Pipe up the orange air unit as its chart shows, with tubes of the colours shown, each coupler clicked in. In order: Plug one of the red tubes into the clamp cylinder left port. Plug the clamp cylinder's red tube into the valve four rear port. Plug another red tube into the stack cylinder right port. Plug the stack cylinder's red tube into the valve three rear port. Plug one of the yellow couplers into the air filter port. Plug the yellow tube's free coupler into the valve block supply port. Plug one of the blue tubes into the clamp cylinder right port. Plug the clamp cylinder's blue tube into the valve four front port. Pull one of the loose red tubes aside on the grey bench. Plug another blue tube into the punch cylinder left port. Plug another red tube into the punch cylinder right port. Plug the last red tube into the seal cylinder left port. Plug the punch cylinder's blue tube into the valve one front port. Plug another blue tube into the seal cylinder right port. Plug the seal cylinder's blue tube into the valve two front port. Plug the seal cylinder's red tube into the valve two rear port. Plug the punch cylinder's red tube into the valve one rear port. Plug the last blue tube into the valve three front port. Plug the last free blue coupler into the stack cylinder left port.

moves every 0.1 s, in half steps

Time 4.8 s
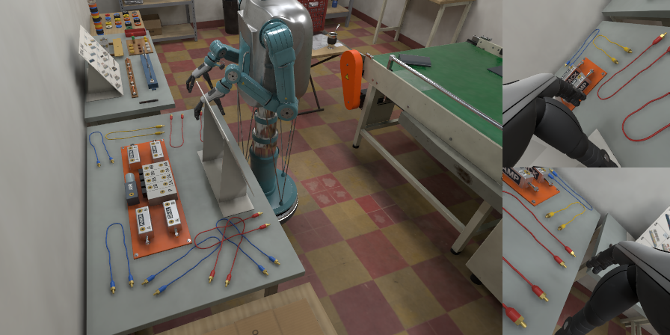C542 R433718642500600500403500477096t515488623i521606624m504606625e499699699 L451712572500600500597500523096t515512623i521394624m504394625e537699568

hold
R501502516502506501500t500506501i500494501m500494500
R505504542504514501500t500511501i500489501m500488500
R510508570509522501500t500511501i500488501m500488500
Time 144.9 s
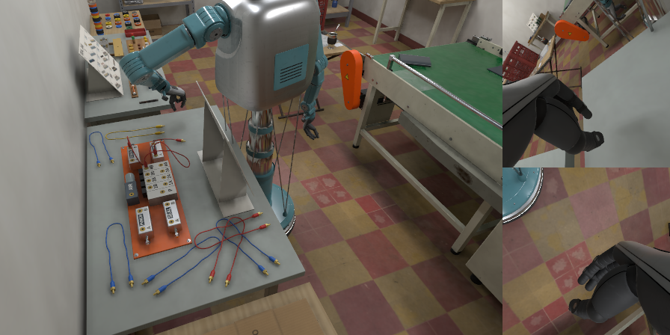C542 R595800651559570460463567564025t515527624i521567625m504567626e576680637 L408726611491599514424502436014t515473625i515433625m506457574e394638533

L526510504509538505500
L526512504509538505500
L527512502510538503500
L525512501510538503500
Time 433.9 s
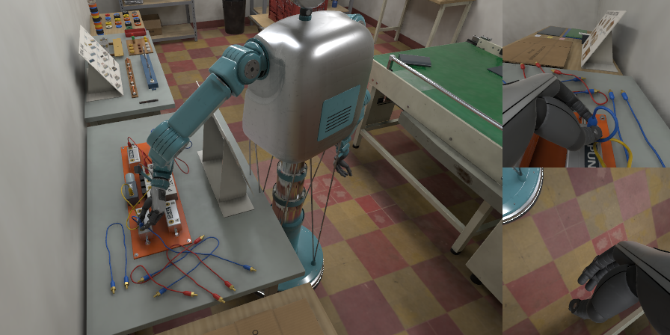C542 R625800570560570461463567564025t515527624i521567625m504567626e605681555 L403734432442566454438501579004t517467624i516440625m507455563e437649439

Lt500502500i500499500
L500500500t500506500i500495500m500500502
L506490506t499507500i499492500m500500504
L515478513t499505500i499495500m500500505
L525464520m500503505
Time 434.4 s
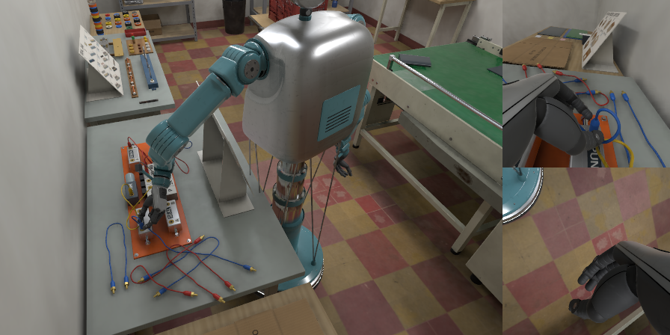C542 R625800570560570461463567564025t515527624i521567625m504567626e605681555 L405732433442567454438501579013t516473624i516433625m507455567e436647439

L532454525501500498500m499501507
L522448515504498493500
L509448505509496486500
L501454498515494478500t499500500m500500502
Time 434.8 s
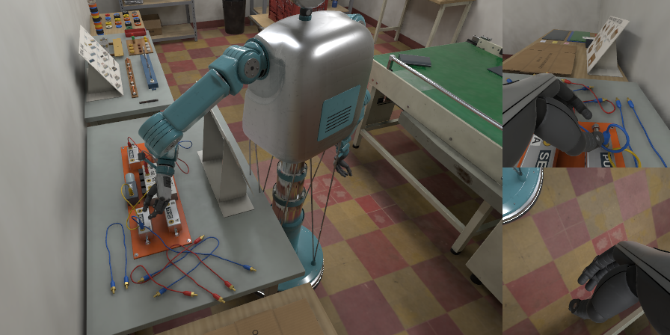C542 R625800570560570461463567564025t515527624i521567625m504567626e605681555 L409722437445571455438501578013t516474624i515433625m506456573e433638435

L499462496521494473500m500500501
L501468496522492471500
L505472497522492469500
L508474496524492470500
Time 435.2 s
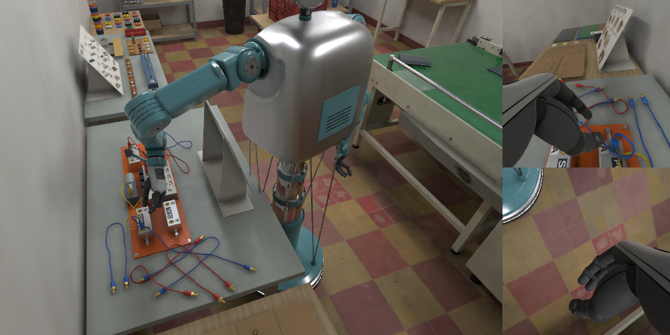C542 R625800570560570461463567564025t515527624i521567625m504567626e605681555 L411715436463586465434503575013t515474624i515433625m506457574e428621434

L508478494523494472500
L513482493523494472500
L518486491523492472500
L522492490523492472500
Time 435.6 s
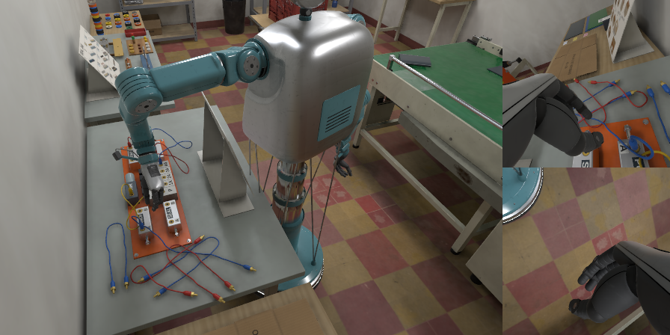C542 R625800570560570461463567564025t515527624i521567625m504567626e605681555 L414712436483596479431504573013t515474624i515433625m506457574e425606436

L524500489523492472500
L529508486525492472500
L534514485525494472500
L539518483525494472500
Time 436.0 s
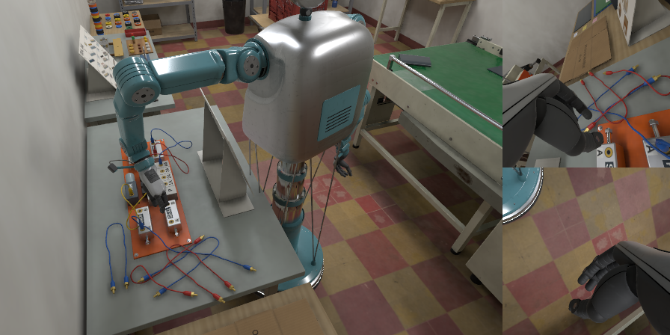C542 R625800570560570461463567564025t515527624i521567625m504567626e605681555 L421713434503600497429505570013t515474624i515433625m506457574e425602437

L543524482525494472500
L545532483525492474500
L548536481525494474500
L548540481527494475500
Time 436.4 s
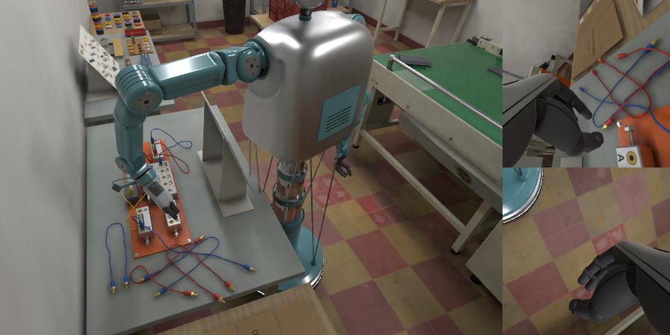C542 R625800570560570461463567564025t515527624i521567625m504567626e605681555 L431719431522596515426506567013t515474624i515433625m506457574e426607435

L548544481527494475500
L548546481527494475500
L546546481527494475500
L541548483526494477500
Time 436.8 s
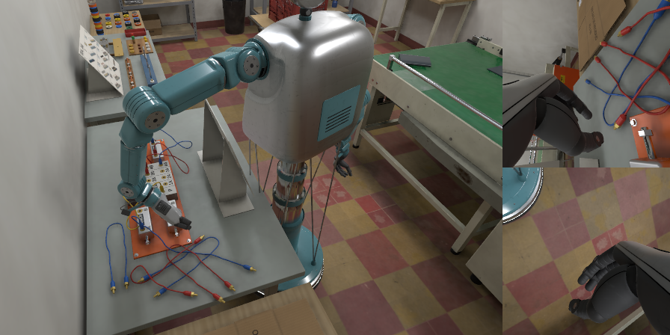C542 R625800570560570461463567564025t515527624i521567625m504567626e605681555 L442728428538586535424507565013t515474624i515433625m506457574e429620432

L536550484524494478500
L531548489517496484500
L523542494509498492500
L511526499
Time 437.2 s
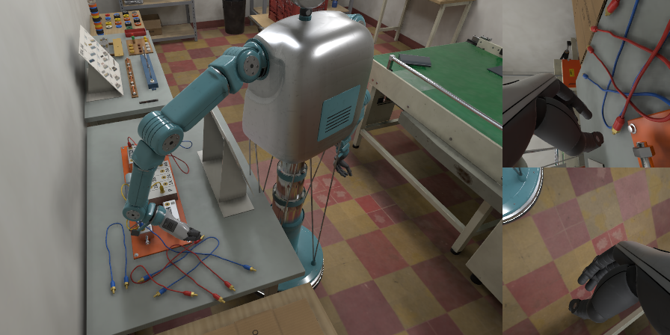C542 R625800570560570461463567564025t515527624i521567625m504567626e605681555 L449737426546575547423508563013t515474624i515433625m506457574e436637431

L503510499500500500500
hold
hold
L500500500
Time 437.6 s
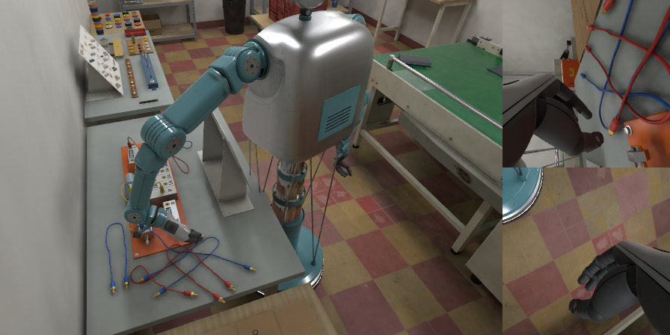C542 R625800570560570461463567564025t515527624i521567625m504567626e605681555 L449739426546575547423508563013t515474624i515433625m506457574e436638431

hold
hold
hold
hold
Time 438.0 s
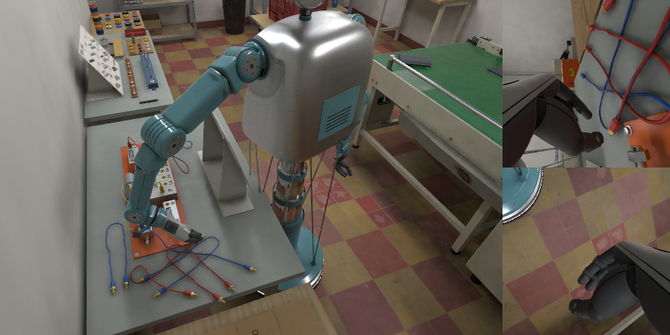C542 R625800570560570461463567564025t515527624i521567625m504567626e605681555 L449739426546575547423508563013t515474624i515433625m506457574e436638431

hold
hold
hold
hold
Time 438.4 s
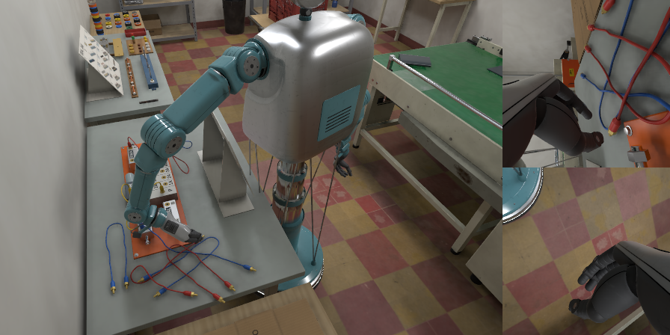C542 R625800570560570461463567564025t515527624i521567625m504567626e605681555 L449739426546575547423508563013t515474624i515433625m506457574e436638431

hold
hold
hold
L501516503500504500500
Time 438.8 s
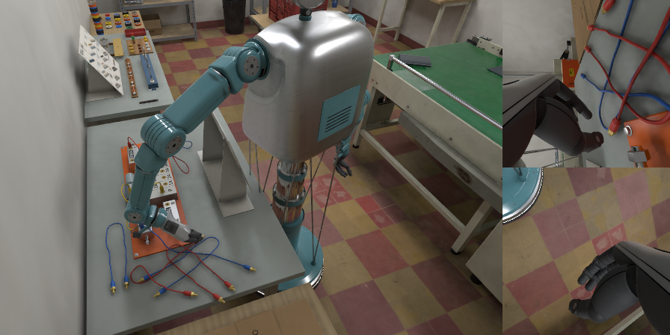C542 R625800570560570461463567564025t515527624i521567625m504567626e605681555 L449739426546575547423508563013t515474624i515433625m506457574e436638431

L502530507500510500500
L503536509500510500500
L504534508500506500500
L505528506
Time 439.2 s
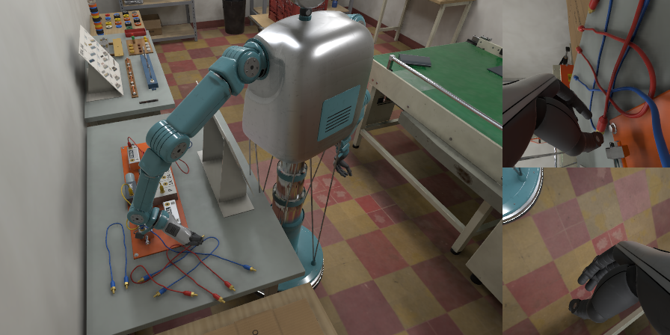C542 R625800570560570461463567564025t515527624i521567625m504567626e605681555 L450745427549575544426508567013t515474624i515433625m506457574e439646434

L501520503t500499500i500502500
L500514500t500497500i500504500
L500512500i500504500
Lt501497501i500504500
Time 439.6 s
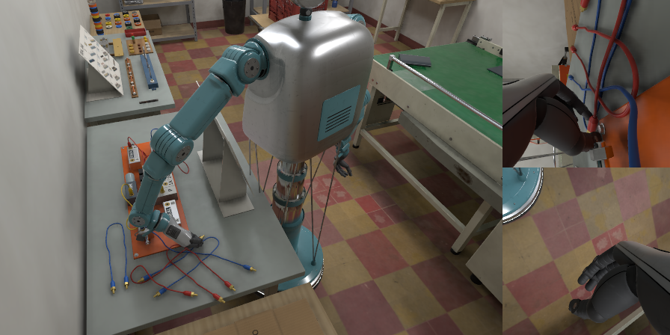C542 R625800570560570461463567564025t515527624i521567625m504567626e605681555 L449748427549575544427508567010t512472624i515436625m506457574e440650437

Lt503497501i500505500
Lt503497501
Lt504495500i501506500
Lt504494500i501506500
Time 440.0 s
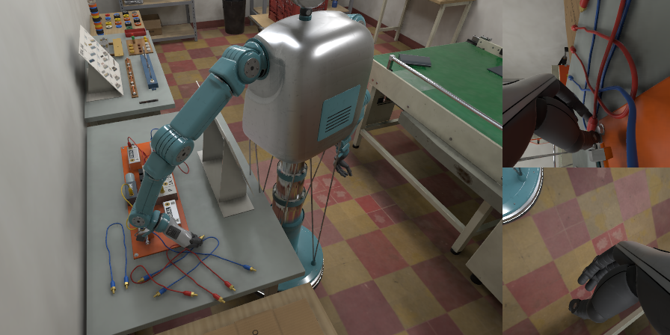C542 R625800570560570461463567564025t515527624i521567625m504567626e605681555 L450748427549575544427508567007t511470625i515439626m506457574e440650437

Lt504493500i501507500
L501500503t503494500i501508499
L503492505t503494499i501508498
L501476503t504487496i503515495m500500497
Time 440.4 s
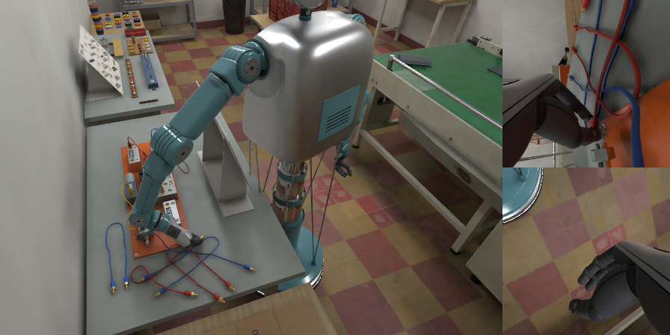C542 R625800570560570461463567564025t515527624i521567625m504567626e605681555 L450747427549575544427508568002t513467625i516443627m506457574e440648436

L500460500t503482494i503519493
L500446500t502487497i502513496m500500497
L499444502t502488497i502512496m500500497
L500452500t502487496i502514495m500500497
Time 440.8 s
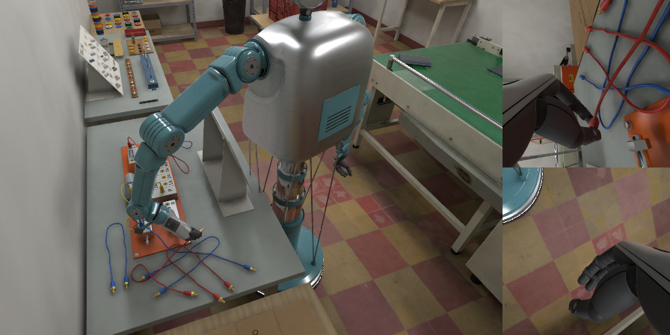C542 R625800570560570461463567564025t515527624i521567625m504567626e605681555 L450738427549576544427508568002t514467625i516444627m506456570e435636431

L500466500t503485495i503515494m500500497
L500482500t502486496i502513496m500500497
Lt502488497i502510497m500500497
Lt502489497i501511497m500500497
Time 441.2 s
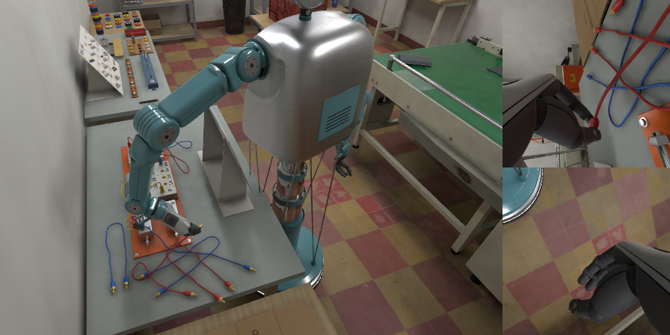C542 R625800570560570461463567564025t515527624i521567625m504567626e605681555 L450733427549575544427508567002t514467625i516443627m506456566e433631431

hold
Lm500499498
hold
hold
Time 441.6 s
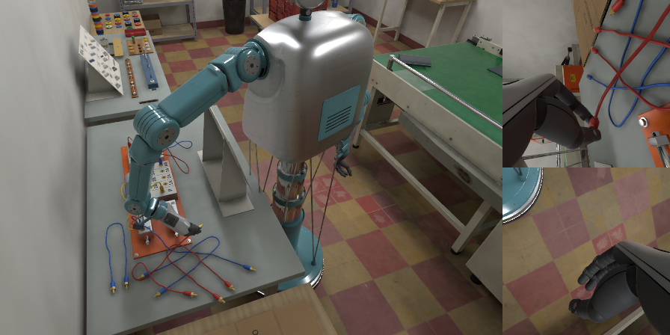C542 R625800570560570461463567564025t515527624i521567625m504567626e605681555 L450733427549575544427508567002t514467625i516443627m506455564e433631431

hold
L500494500494502506500
L498486499485502514500
L499480497479504521500
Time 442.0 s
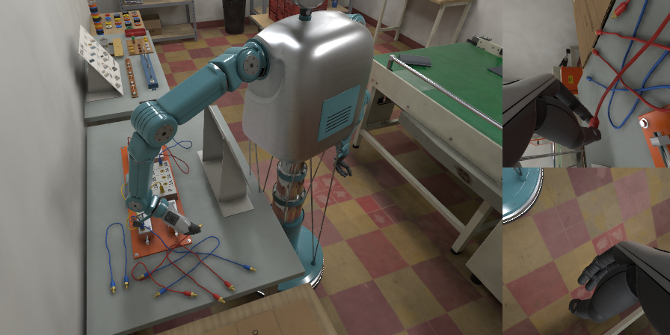C542 R625800570560570461463567564025t515527624i521567625m504567626e605681555 L450732427545580540427508568002t514467625i516443627m506455564e432626431

L499478497476504524500
L499478497473504527500
L496476499471504527500
L496476501473504527500i502512496
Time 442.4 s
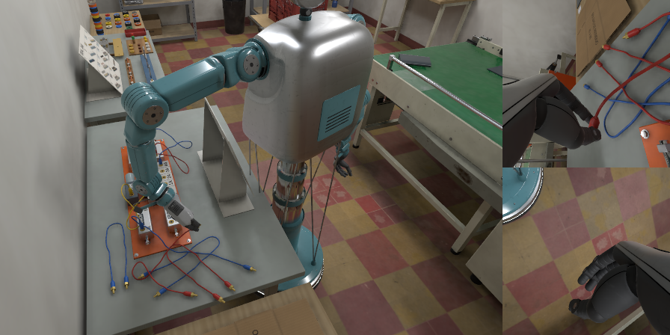C542 R625800570560570461463567564025t515527624i521567625m504567626e605681555 L449728426530593522428507569002t514467625i516443627m506455564e428614432

L496478499473504527500
L498480499473504527500
L497480501473504527500
L497480501473504527500
